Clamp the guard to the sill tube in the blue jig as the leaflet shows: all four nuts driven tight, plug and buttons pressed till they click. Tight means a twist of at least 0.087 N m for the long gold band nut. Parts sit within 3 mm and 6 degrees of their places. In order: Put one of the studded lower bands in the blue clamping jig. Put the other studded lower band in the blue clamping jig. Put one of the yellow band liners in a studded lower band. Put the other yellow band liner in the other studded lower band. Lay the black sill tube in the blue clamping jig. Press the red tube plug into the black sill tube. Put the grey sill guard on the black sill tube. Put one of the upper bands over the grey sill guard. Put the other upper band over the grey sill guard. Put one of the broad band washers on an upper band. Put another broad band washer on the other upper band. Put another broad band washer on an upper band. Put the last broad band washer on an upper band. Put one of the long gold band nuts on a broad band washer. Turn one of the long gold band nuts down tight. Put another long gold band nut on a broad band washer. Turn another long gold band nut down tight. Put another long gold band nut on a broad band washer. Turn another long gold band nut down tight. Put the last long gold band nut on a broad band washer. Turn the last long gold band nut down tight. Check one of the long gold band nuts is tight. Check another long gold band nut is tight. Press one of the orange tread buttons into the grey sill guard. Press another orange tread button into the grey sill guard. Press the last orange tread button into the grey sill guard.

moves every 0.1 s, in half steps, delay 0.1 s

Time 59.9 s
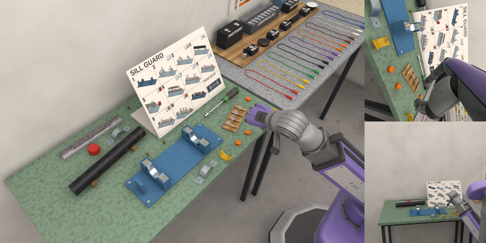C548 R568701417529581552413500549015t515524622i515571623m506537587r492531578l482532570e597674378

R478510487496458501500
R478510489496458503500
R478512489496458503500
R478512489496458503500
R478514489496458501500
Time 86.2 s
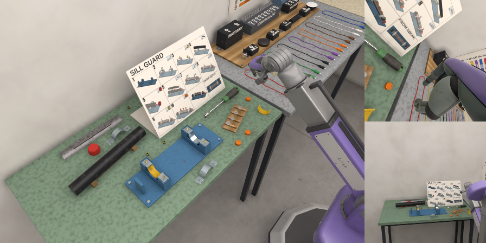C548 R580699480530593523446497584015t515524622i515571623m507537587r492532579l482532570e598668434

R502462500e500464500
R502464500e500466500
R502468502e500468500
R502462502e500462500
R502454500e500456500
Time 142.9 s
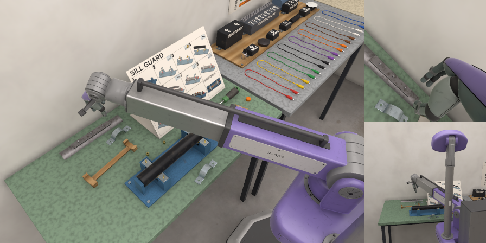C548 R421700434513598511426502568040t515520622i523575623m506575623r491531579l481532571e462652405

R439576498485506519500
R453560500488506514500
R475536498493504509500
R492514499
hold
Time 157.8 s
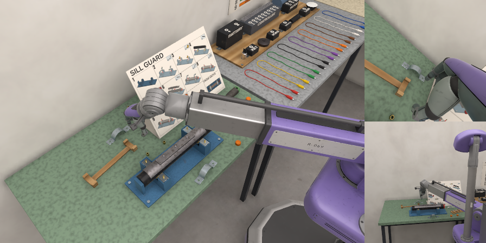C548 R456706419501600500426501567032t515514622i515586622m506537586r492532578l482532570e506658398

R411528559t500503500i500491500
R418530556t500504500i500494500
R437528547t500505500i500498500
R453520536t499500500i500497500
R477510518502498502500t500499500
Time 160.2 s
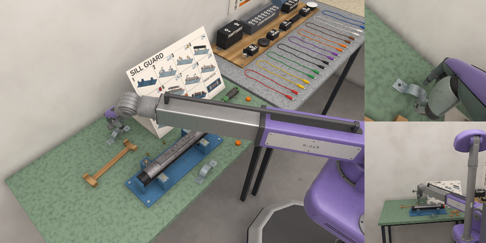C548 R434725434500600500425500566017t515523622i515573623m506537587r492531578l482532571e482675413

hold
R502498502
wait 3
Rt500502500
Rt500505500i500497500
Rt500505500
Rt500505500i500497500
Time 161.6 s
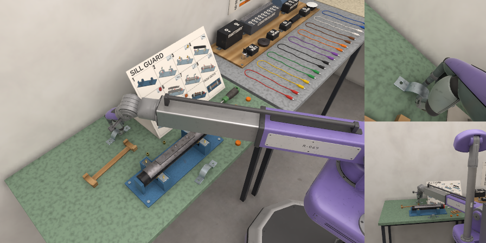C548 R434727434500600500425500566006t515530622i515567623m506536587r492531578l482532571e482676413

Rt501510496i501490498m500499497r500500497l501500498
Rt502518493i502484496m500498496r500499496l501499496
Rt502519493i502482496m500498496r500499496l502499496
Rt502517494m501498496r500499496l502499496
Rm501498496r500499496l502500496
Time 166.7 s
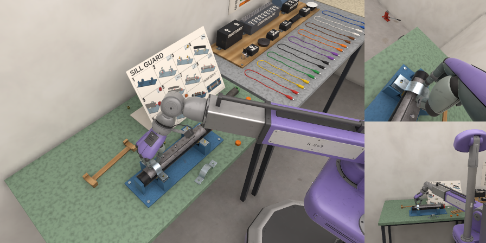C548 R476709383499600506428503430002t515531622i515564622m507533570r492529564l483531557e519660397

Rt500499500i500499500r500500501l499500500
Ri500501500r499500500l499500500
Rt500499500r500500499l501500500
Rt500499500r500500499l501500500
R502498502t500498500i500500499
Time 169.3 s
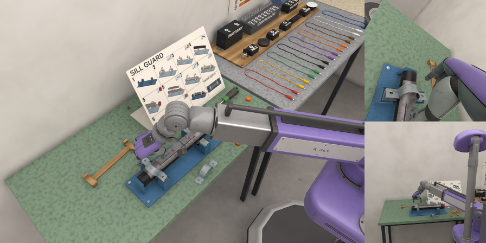C548 R475702381505597522404511475040t515507622i515588622m506536587r491531578l482532570e523654381

R497504494516540501500
R497504494514540500500
R495504493514540500500
R495502495514540502500
R495502495516540501500
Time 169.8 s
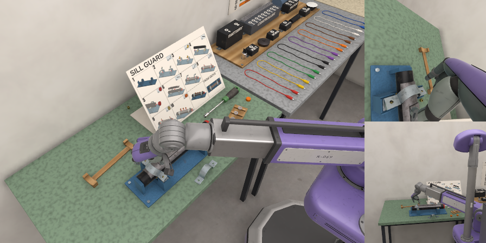C548 R473703380514594531401512510040t515507622i515588622m506536587r491531578l482532570e520655368

R497504494514540500500
R495504495514540500500
R495504495514540500500
R495504497516540501500
R495504495516540501500
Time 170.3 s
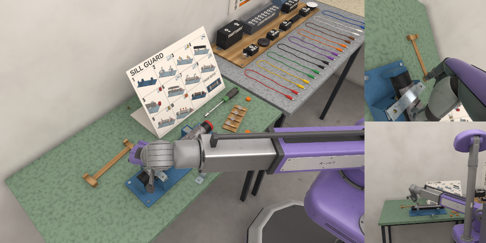C548 R472705379525590535410508544040t515507622i515588622m506536587r491531578l482532570e512658357

R495504497514540500500
R495504495514540500500
R495502497512532500500
R498500498506518501500
R502498502502506500500
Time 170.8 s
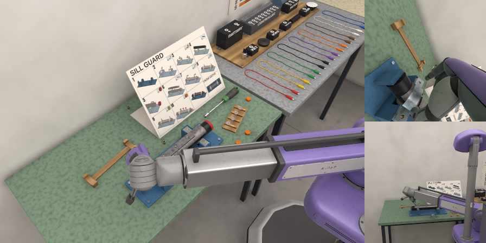C548 R471706378535587536428501569040t515507622i515588622m506536587r491531578l482532570e502662348

R502498502
hold
hold
hold
R502500502
hold
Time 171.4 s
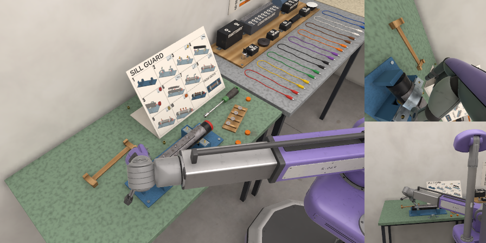C548 R471706378536586536429500570040t515507622i515588622m506536587r491531578l482532570e500662347

hold
hold
R507512505
R512526510502502500500
R514532514
R514528512502502498500
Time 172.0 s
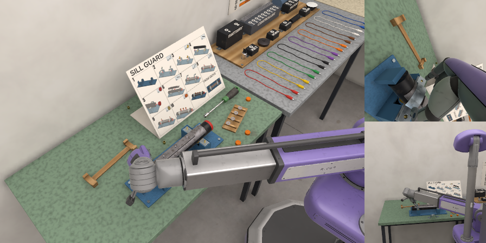C548 R472709379536586536429500571040t515507622i515588622m506536587r491531578l482532570e501665348

R512522510
R510516509
hold
hold
hold
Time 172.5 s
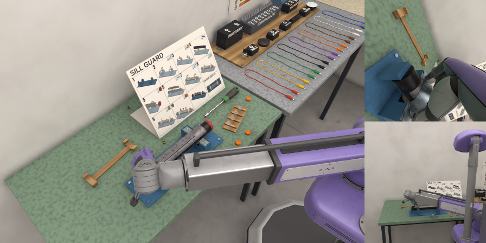C548 R474714381537585536430501571040t515507622i515588622m506536587r491531578l482532570e503670350

Rt500501500i500499500
Rt500504500i500495501
hold
Ri500494500
Ri500495500
Ri500501500
Rt500502500
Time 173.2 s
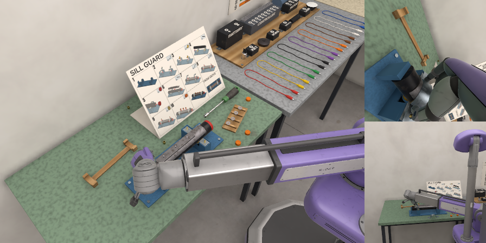C548 R474714381537585536430501571033t515511622i515582623m506536587r491531578l482532570e503669350

Rt500503500
Rt500504500
Rt501504500i500501500
Rt501500500
Rt500503499i500495500m500500499r500500499l501500500
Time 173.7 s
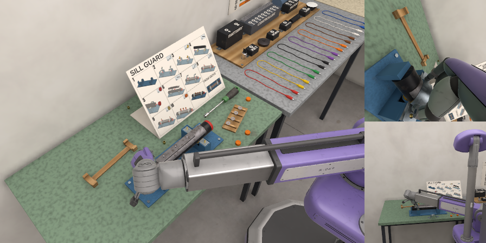C548 R474714381537585536430501571031t515514622i515584623m506536587r491531578l482532570e503669350

Rt500509498i500489500m500499496r500499496l501500497
Rt501514497i501484500m500498496l502499496
Rm500498496r500499496
Rt501515497i501484499m500498496r500499496l502500496
Rm500498496r500499496l501499496
Rm500499496r500499496l501499496
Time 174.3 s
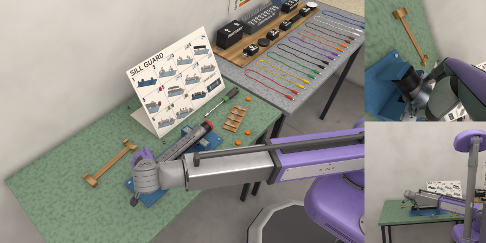C548 R474714381537585536429500571026t515517622i515581623m506534581r492530574l483531565e503669350

Rm500499496r500499496l501499496
Rm500499496r500499496l501500496
R504494501499500504500m500499496r500499496
R505484503495500507500m500499496r500499496
R507478505488500514500m500500496r500500496l500501498
R507480507479500522500t501516497i502484499r500500496
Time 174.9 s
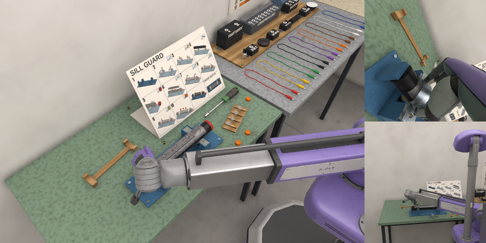C548 R474712381535587535429500571023t515517621i515580623m507532574r492528568l484530558e504668350

R510486509472498529500
R510486509471498531500m500500498r500500497
R510488511471500531500
R510492509470500529500
R510496511470500529500
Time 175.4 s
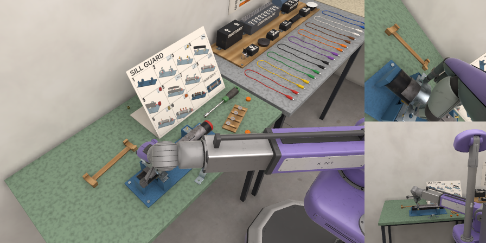C548 R475710382513598514429499571023t515517622i516579623m507532571r492529565l483531556e515663360

R512496510468500530500
R510496509476500524500
R507496505486500514500
R502498502
hold
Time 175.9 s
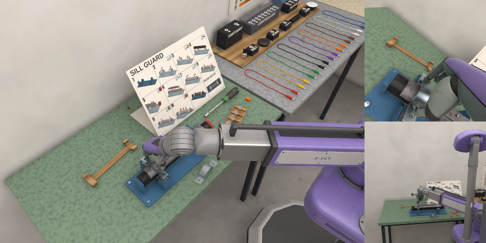C548 R476709383495600495429500571023t515518622i516579623m507532570r492529565l483531556e526662369

hold
hold
R502498500504502497500
R502500500507502495500
R502502498509502494500
R502502498508502497500
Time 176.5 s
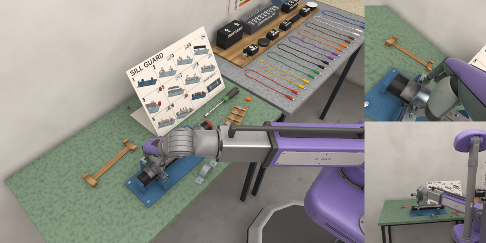C548 R476710383497600498430499571023t515518622i516579623m507532570r492529565l483531556e525663368

R502502500
R502504500
R502504502
R502506500
R502506502
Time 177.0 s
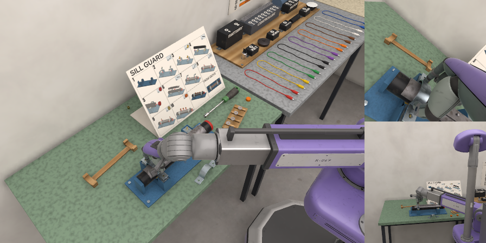C548 R476711383498600501430498572023t515518622i516579623m507532570r492529565l483531556e524664367

R502506500
R502504502
R502504500t502516497i500485499
R502502502
hold
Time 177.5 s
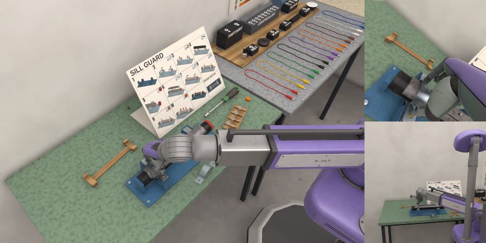C548 R476713383498600501430498572023t515518622i515579623m507532570r492529565l483531556e525665367

hold
hold
Rt501508499i501492500r500500499
Rt500500499i501500500r500500501
Rt500499500i500501500r499500500
Rr500500499
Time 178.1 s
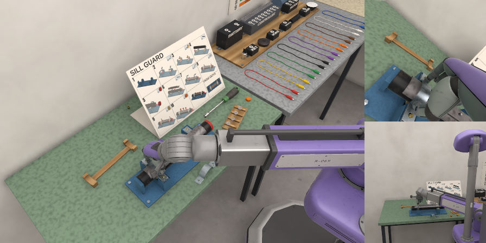C548 R476713383498600501430498572021t516519622i515578623m507532570r492528565l483531556e525666367

Rt500497501i500503500m500500501r500501500l500500501
R502496500t500493500i500506499m500501508r500501506l499500502
R502492500t500493500i500505500m500502511l499500508
R502488500i500503500m500503512r500500504l499501511
R502480502m500503509r499502507l500501508
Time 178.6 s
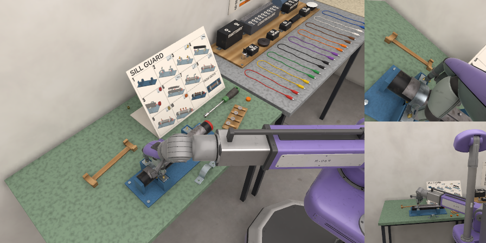C548 R476712383498600501430498572032t515512622i515585623m507533579r492529570l482531561e525665366

R502472502r500501503
R502462502r500501503l500501502
R502460500m500501502r500501503l500501502
R502470500
Rl500500503
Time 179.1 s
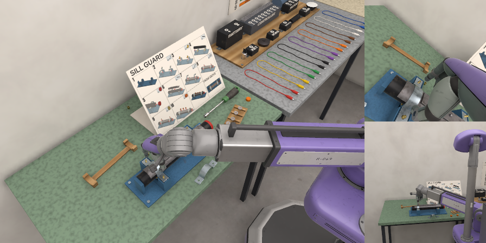C548 R476705383498600501430498572035t515510622i515585623m507536586r492531577l482533568e525660367

hold
hold
R521492515500496498500t500501500i500498500
R539488528500492498500t500505500i500495500
R548484535500490498500t500508500i500492500
R541488530500492498500t500510500
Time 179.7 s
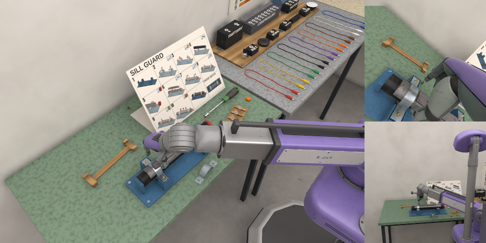C548 R479703385499600501429499570033t515511622i515583623m507536587r491532578l482532570e528657369

R525490518i500494500
R512494508500498500500t499497500i500498500
Rt500498500i501493500m500500498r500499498l501500499
Rt500495500i499500500m499500500r500500499l501500501
Rt500501500i500498500r499500500
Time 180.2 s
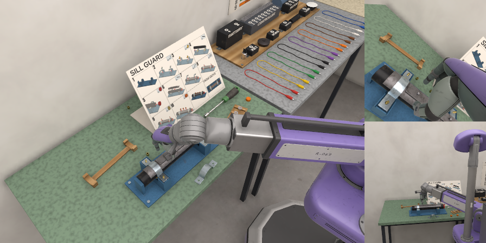C548 R485702389499600500426499567023t515517622i515575623m507536587r491531578l482532570e533656373

Rt500504500m500500501r500500501l500500501
hold
Rt500501500r500500499 B493496500
Rt500506499i500493500m500500499r500500498l501500499 B480488500
Rt500501500i500501500m499500500r500500499l501500500 B466480500
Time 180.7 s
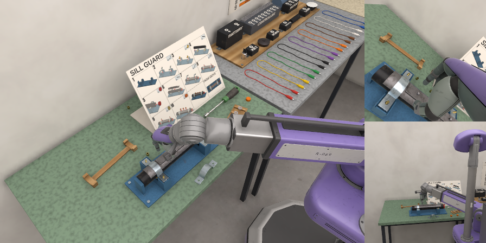C548 R486702388500600500426499567020t515520622i515573623m506536587r491531578l482532570e537656372

Rt500503500i500498500 B457475500
Rt500499500i500503500m500500501 B455474500
B458476500
B468482500
B482490500
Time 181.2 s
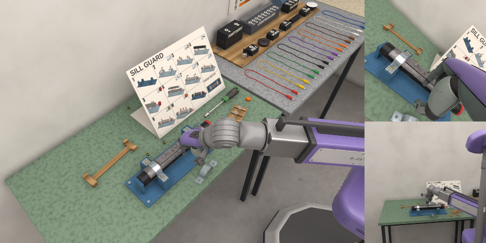C548 R509702384499600500426499567017t515522622i515572623m506536587r491531578l482532570e557656368

hold
hold
hold
hold
R513512508500498500500
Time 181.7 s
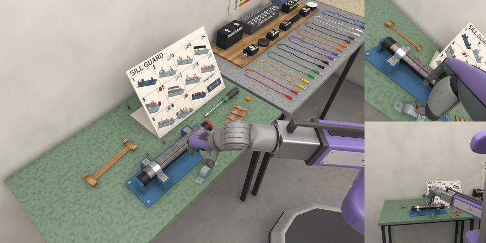C548 R513702383499600501426499567018t515522622i515573623m506536587r491531578l482532570e562656367

R523528516500496500500
R533542525500492500500
R535548527500492498500
R533544525498492498500
R528536520498494500500
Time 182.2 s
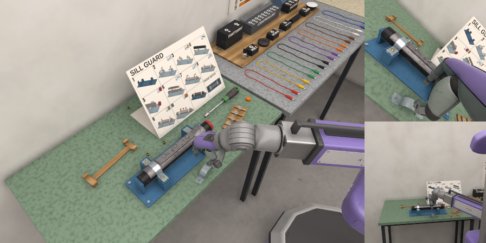C548 R518709386500600500423499564018t515522622i515573623m506536587r491531578l482532570e567662371

R518520511
hold
hold
hold
R502522502
R502544502502500500500
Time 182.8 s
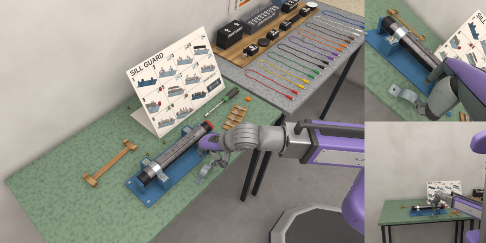C548 R522714389500600500421500562018t515522622i515573623m506536587r491531578l482532570e571666374

R502554502
R502546502
R502534502
R502526502
hold
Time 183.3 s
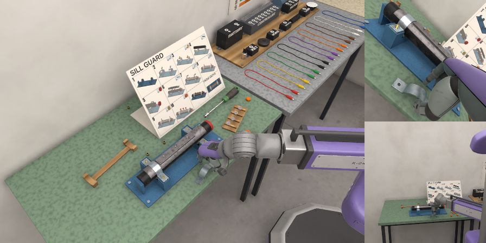C548 R522726389500600501421500562018t515522622i515573623m506536587r491531578l482532570e571676374

R502504502
hold
hold
Rt500503500i500496500
Rt500505501i500494500
Rt500505500i500494499
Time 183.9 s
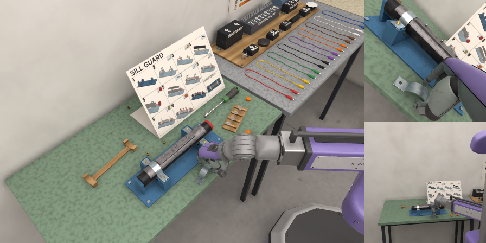C548 R522727389500600501421500562017t515522622i515572623m506536587r491531578l482532570e571677374

Rt499504500i500494499
Rt499505500
Rt500504500i500500501
Rt501500500i499505501
Rt501506498i501497500m500500498r500500499
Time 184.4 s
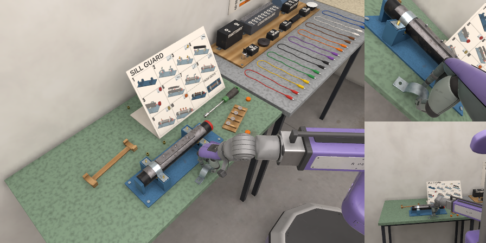C548 R522727389500600501421500562008t515528622i515565622m506536587r491531578l482532570e571677374

Rt502512496i502489498m500498496r500499496l501500497
Rt502520493i503481495m500498496l502499496
Rt501518494m500498496r500499496
Ri502483496m500498496r500499496l502499496
Rm500498496r500499496l501499496
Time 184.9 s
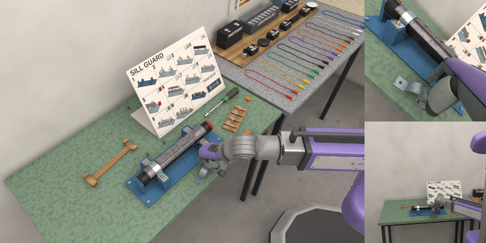C548 R522727389500600501421500562003t515531621i516564622m506534583r492531575l483531566e571677374

Rt502517494m500499496r500499496l501499496
Rm501499496r500499496l501499496
Rt503518494m501499496r500499496
Rm500499496r500499496l500500498
R500494500m500499496r500499496
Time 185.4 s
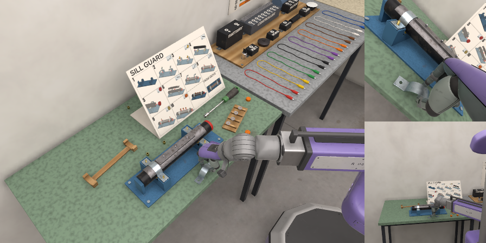C548 R522727389500600501421500562002t515531622i516564623m507532577r492529570l484529560e571677374

R500478500
R500458502t502518493i502484496m500500497r500500496l500501499
R501428508500492500500
R498406514500482500500
R496402523500470500500m500501498r500500497l501501499
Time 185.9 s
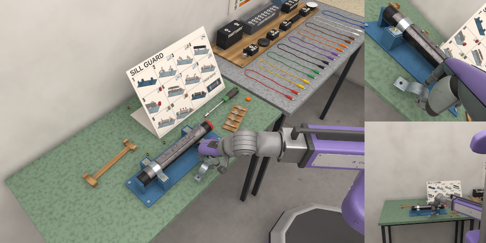C548 R521720390500600501421500561002t515531622i515564622m507532572r492528566l483530558e571671374

R492414528500462500500
R493430532498458500500
R493440532498458500500
R493450534500458500500
R493460532500458500500
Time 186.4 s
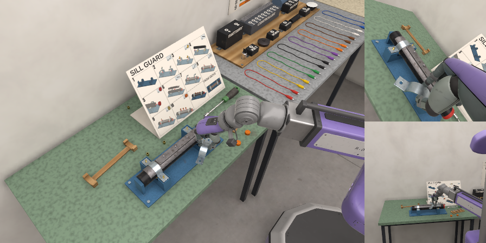C548 R520700396500600500406500534002t515531622i515565623m507533570r492528564l483531556e571655386

R493470532500458500500
R493476532498458500500
R493480534498458500500
R493484532498458500500
R493488532500460502500
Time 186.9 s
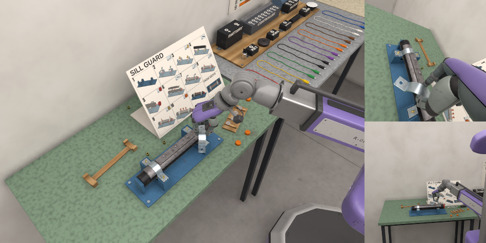C548 R517693404501600500400501496002t515531622i515565623m507533570r492528564l483531556e568648403

R493494532500460502500
R495500531500458500500
R493506532498458500500
R493512532498458500500
R493520532500458500500
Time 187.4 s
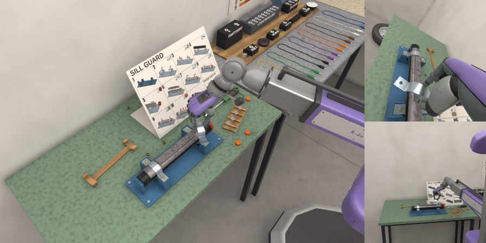C548 R515693411500600500406500465002t515531622i515565623m507533570r492528564l483531556e563648415

R495530531500458500500
R495538531500460500500
R495542529500464500500
R496542523500468500500
R498526514500480500500
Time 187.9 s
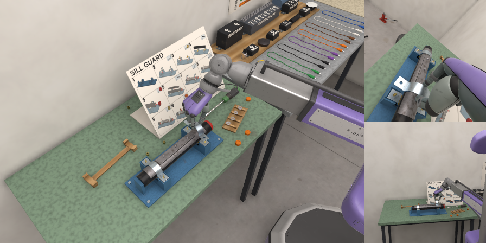C548 R513701418500600500424500436002t515531622i515565623m507533570r492528564l483531556e555654428

hold
R504498501
hold
hold
hold
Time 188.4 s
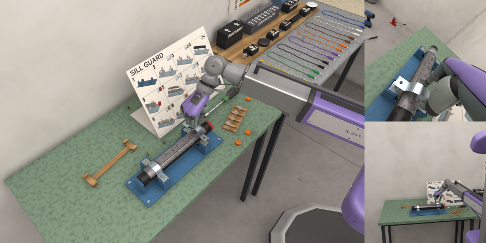C548 R513705420500600500430500429002t515531622i515565623m507533570r492528564l483531556e552658431

hold
R502496500
hold
R504496499
R504496499
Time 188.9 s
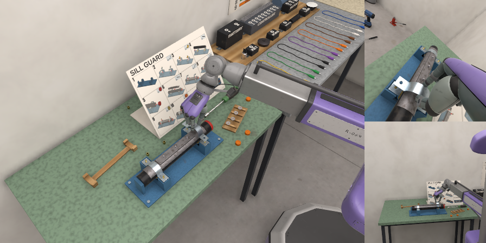C548 R513704420500600500429500429002t515531622i515565623m507533570r492528564l483531556e552657431

hold
hold
hold
R502498500e498500500
hold
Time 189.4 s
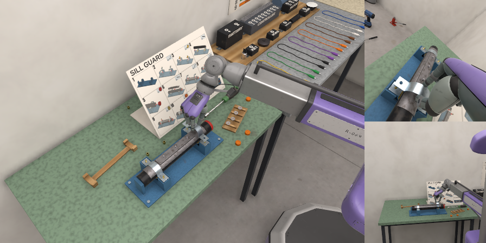C548 R513704420500600500429500429002t515531622i515565623m507533570r492528564l483531556e552657431

R502500502e498498500
R504500501e500498502
Re500494500
R504498499500500500500e498496500
Re498494500
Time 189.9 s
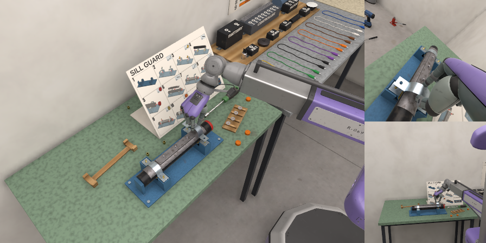C548 R513704420500600500429500429002t515531622i515565623m507533570r492528564l483531556e552656431

Re498494500
Re500492500
Re498496502
R502494502e500492500
Re498496502
